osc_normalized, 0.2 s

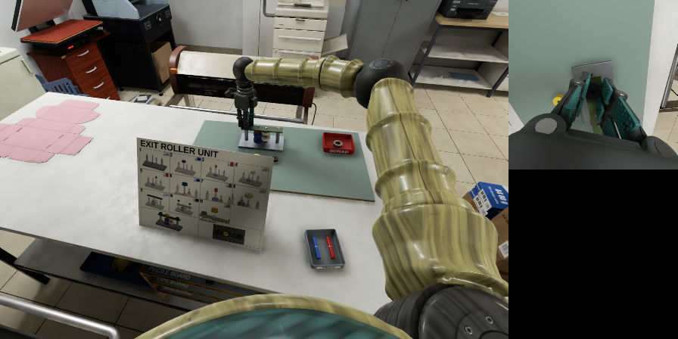R 935 -358 114, 0 0 -100, 53 -85 0, 22. Base. Head -24 46. Camera 125 -34 724, 64 -29 -72, -41 -91 0

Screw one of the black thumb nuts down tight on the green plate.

[0.000, 0.000, 0.000, -0.011, 0.003, -0.625, 1.00, 0.000, 0.000, 0.000, 0.000, 0.000]
